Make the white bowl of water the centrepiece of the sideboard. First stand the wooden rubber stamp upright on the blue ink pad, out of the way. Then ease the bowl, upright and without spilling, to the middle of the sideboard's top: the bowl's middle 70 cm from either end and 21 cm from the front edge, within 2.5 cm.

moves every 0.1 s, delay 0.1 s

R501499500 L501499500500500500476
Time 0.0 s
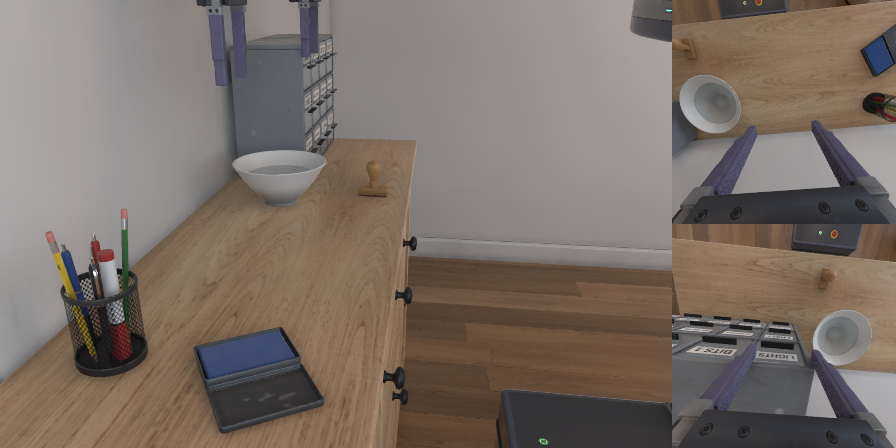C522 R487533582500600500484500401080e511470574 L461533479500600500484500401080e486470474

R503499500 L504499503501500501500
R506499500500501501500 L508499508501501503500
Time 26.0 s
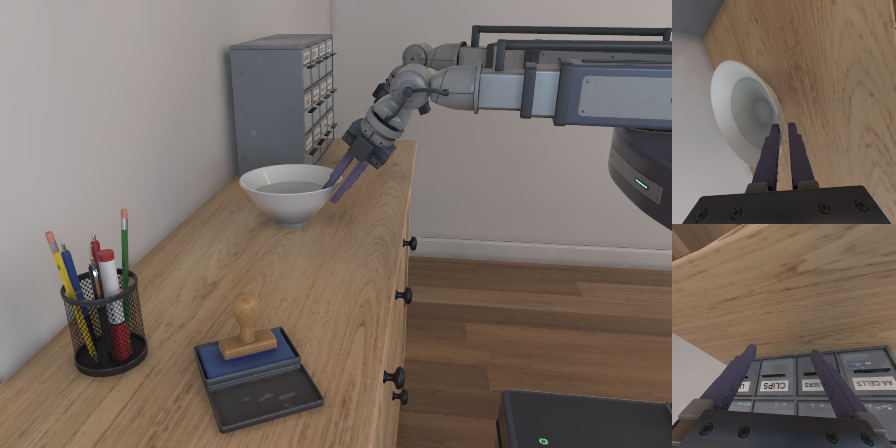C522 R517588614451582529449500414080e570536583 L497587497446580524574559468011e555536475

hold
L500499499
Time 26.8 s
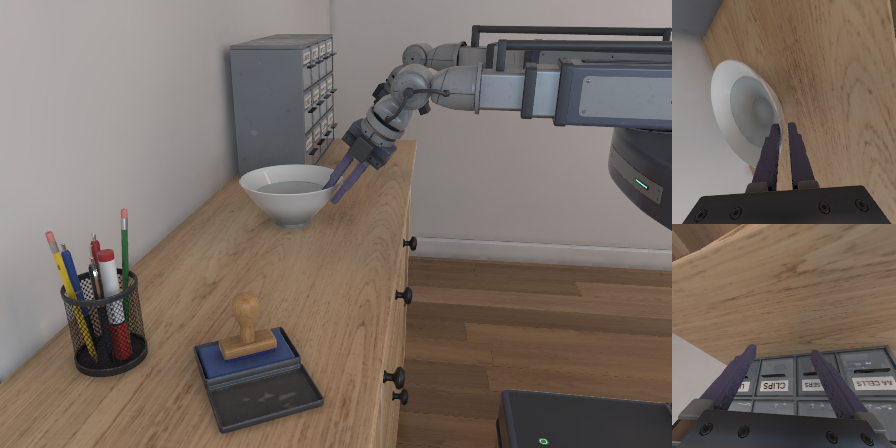C522 R517588614451582529449500414080e570536583 L497587497446580524574559468011e555536474

L500499500500499500540
L500499500500500500540
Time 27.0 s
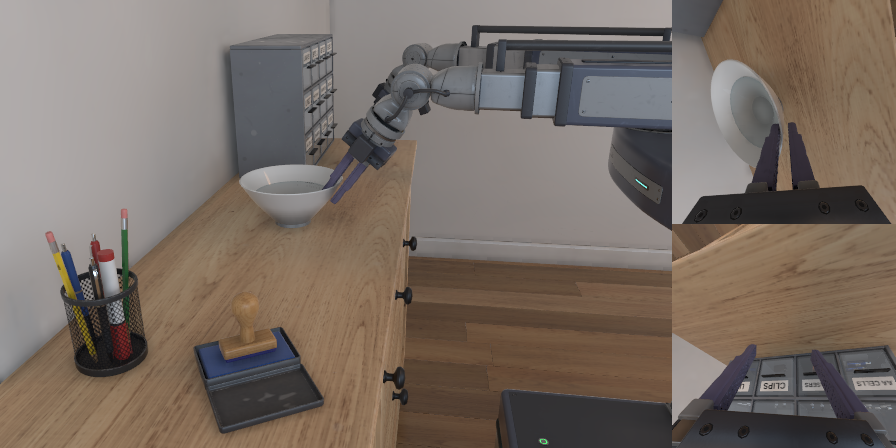C522 R517588614451582529449500414080e570536583 L497587497446580524574559468011e555536474

L500499500500500500540
L500499500500500500540
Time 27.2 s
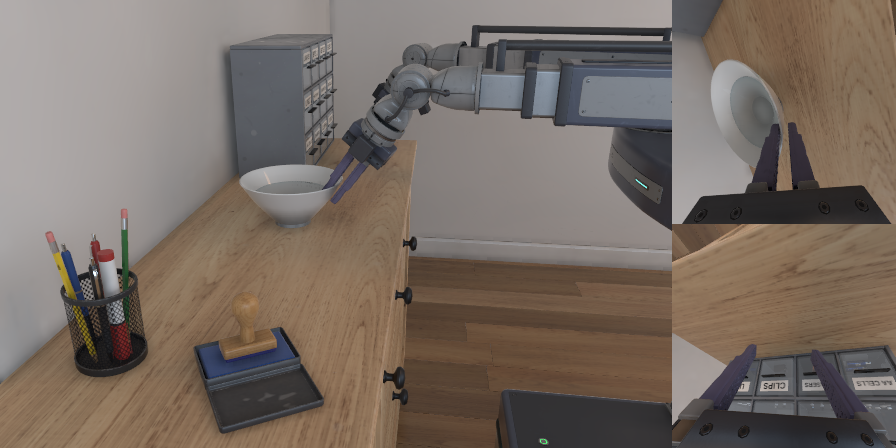C522 R517588614451582529449500414080e570536583 L497587497446580524574559468011e555536474

L500499500500500500540
L500499500500500500540
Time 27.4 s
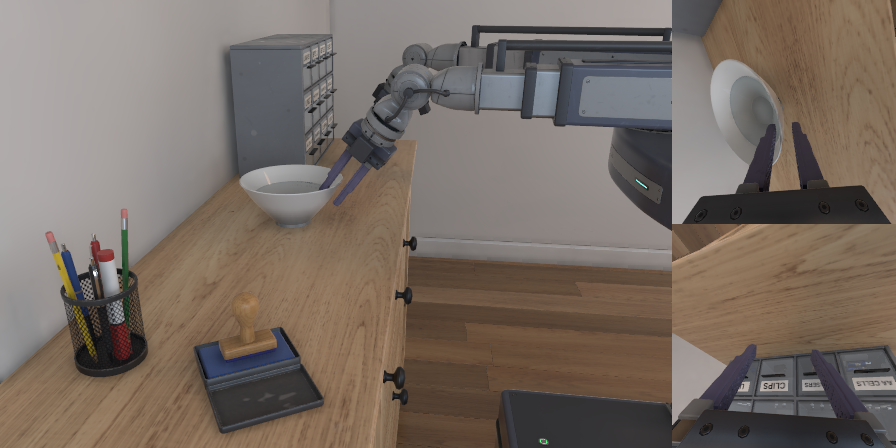C522 R517588614451582529449500414080e570536583 L497587497446581524574559468027e555536474

L500499500500500500540
L500499500500500500535
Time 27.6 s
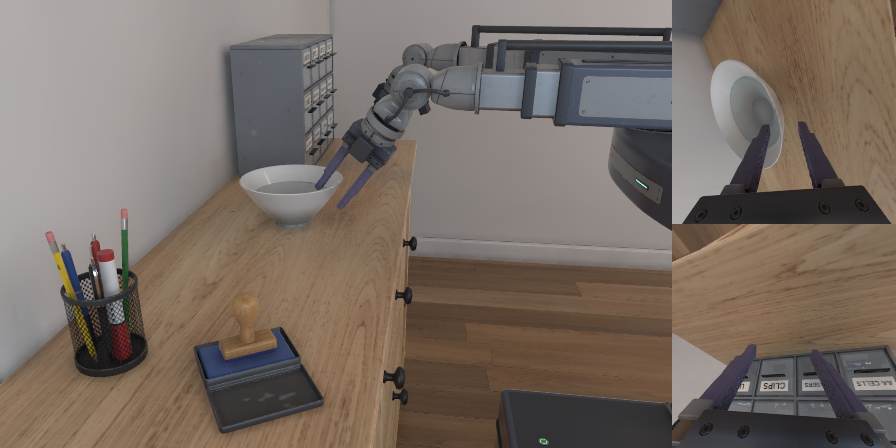C522 R517588614451582529449500414080e570536583 L497587497446581524574559468045e555536474

hold
hold
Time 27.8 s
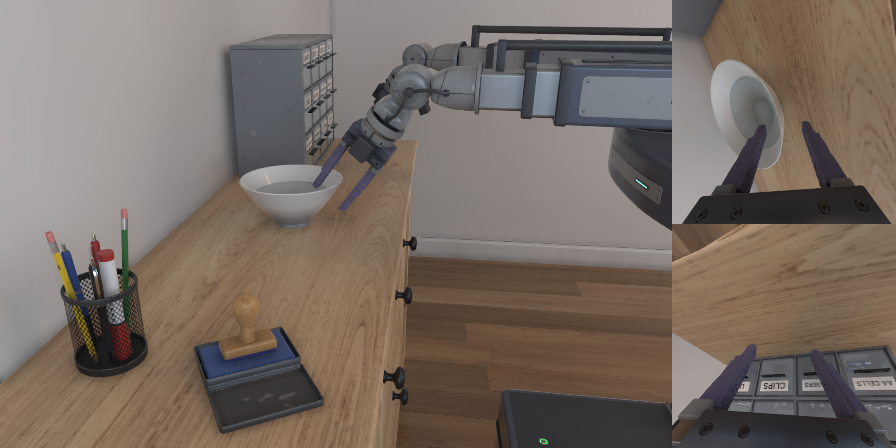C522 R517588614451582529449500414080e570536583 L497587497446581524574559468051e555536475

hold
hold
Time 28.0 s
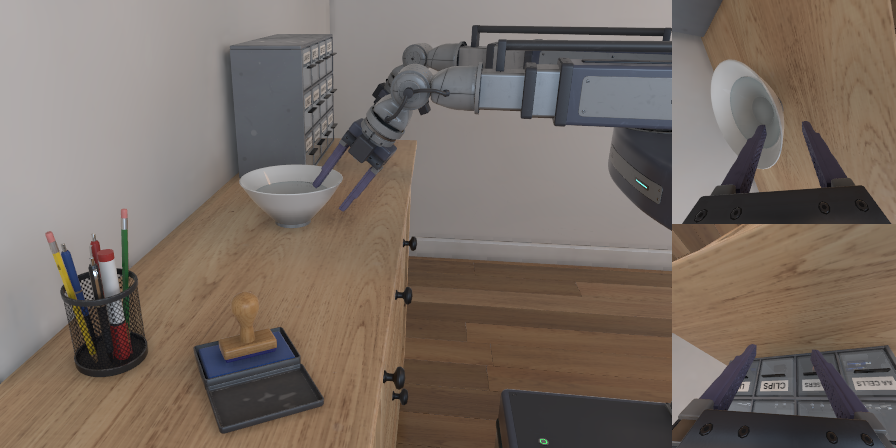C522 R517588614451582529449500414080e570536583 L497587497446581524574559468056e555536475

hold
hold
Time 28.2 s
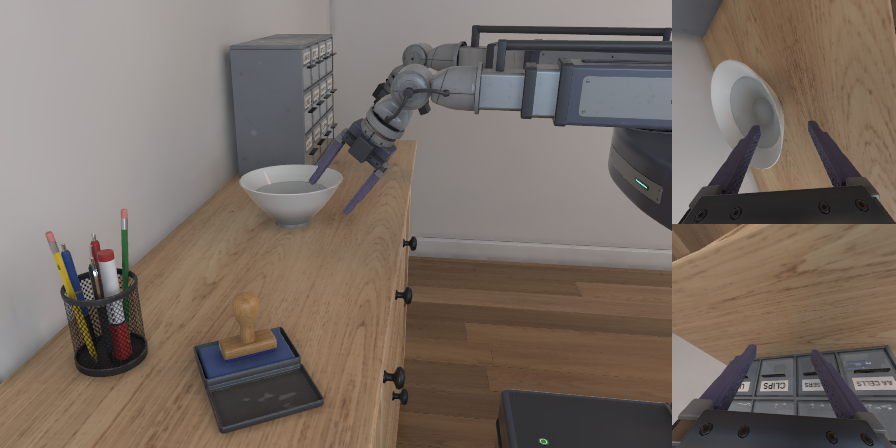C522 R517588614451582529449500414080e570536583 L497587497446581524574559468074e555536475

hold
hold
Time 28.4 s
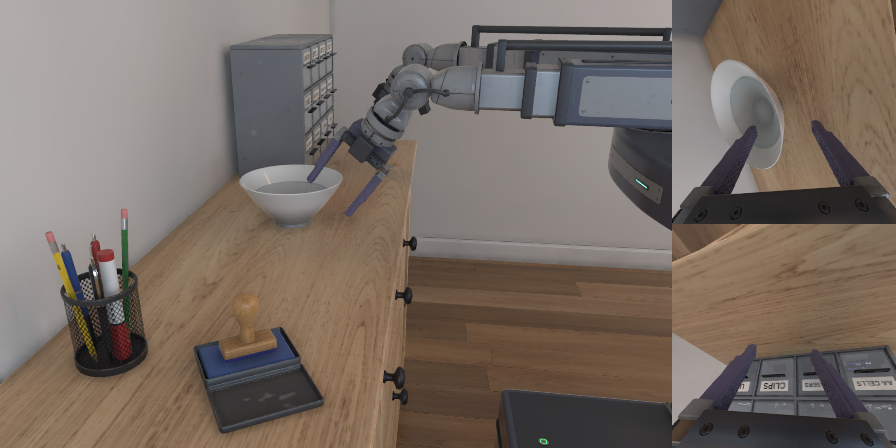C522 R517588614451582529449500414080e570536583 L497587497446581524574559468080e555536475

hold
R500497500 L500498499
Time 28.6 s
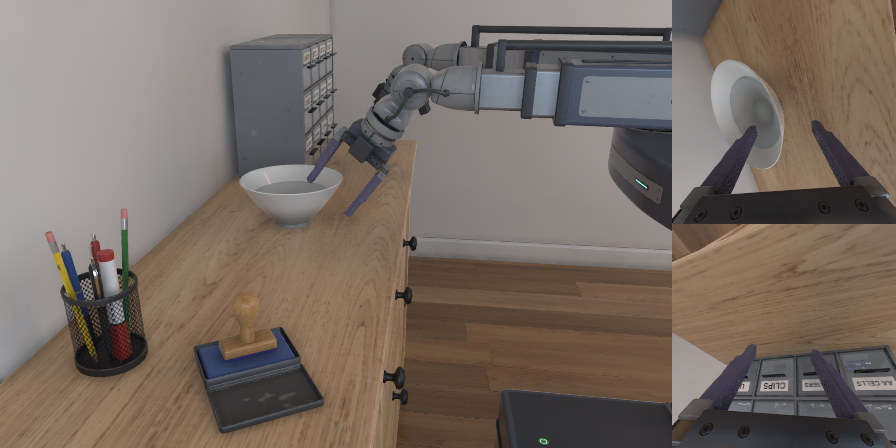C522 R517588614451582529449500414080e570536583 L497587497446581524574559468080e555536475

R500493500e501494500 L500493499e500494500
R501485500e501486500 L500485500e500486500
